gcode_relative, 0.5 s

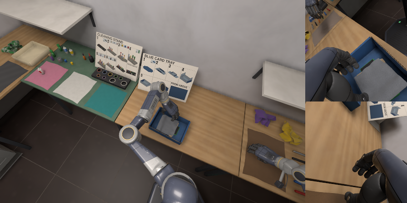R 447 -218 135, 27 -11 -96, 39 92 0, 45, tips 15 17 124, 21 77 125, 4 77 125, -12 77 122, -27 79 109. L 474 346 151, -1 0 -100, 24 97 0, 54, tips 15 -12 124, 21 -82 125, 3 -82 125, -13 -82 121, -27 -85 109. Base. Camera 61 334 1004, 48 15 -86, 37 -93 5

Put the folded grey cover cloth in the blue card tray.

T1 G91 G1 X-39.6 Y0.5 Z35.2 A0.0 B0.0 C0.0 S66.8
T1 M100 (thumb) -0.2 -8.2 0.0
T1 M100 (index) 0.1 8.2 0.0
T1 M100 (middle) -0.1 8.5 0.0
T1 M100 (ring) 0.1 8.7 0.0
T1 M100 (little) -0.2 7.9 -0.4
T2 G91 G1 X-50.7 Y-30.3 Z36.5 A0.0 B0.0 C0.0 S72.0
T2 M100 (thumb) -0.2 6.6 0.0
T2 M100 (index) 0.1 -6.6 0.0
T2 M100 (middle) 0.4 -6.9 0.0
T2 M100 (ring) -0.1 -6.6 0.0
T2 M100 (little) -0.1 -4.6 -0.6
